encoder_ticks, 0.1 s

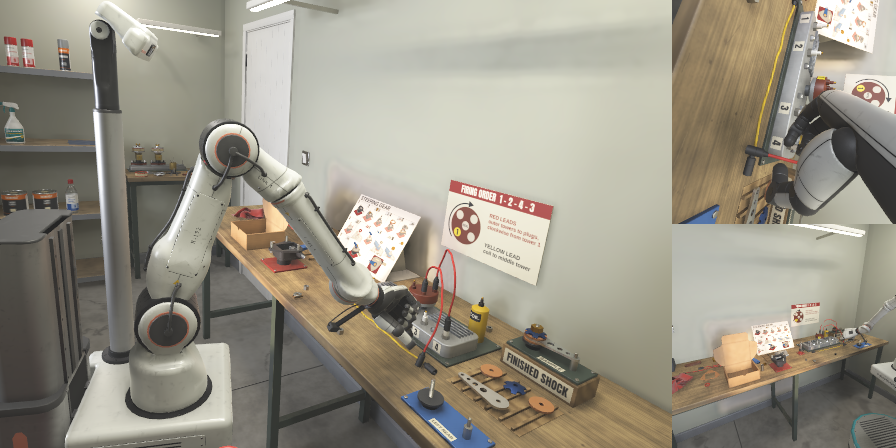R joints -7 13 130 -32 -25 -33, 663 98 84, 69 -31 -65, 34 94 -8, 17, tips 24 40 155, 24 94 156, 9 62 105, -14 57 94, -31 56 84. Torso joints 519. Base. Camera 158 -833 681, 26 93 -27, 97 -25 8
1970,2193,3527,1681,1767,1673,17,24,40,155,24,94,156,9,62,105,-14,57,94,-31,56,84,519,0,0,2048

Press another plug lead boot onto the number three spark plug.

1980,2186,3531,1657,1785,1696,17,24,40,155,24,93,156,9,62,105,-14,57,93,-31,56,84,519,0,0,2048
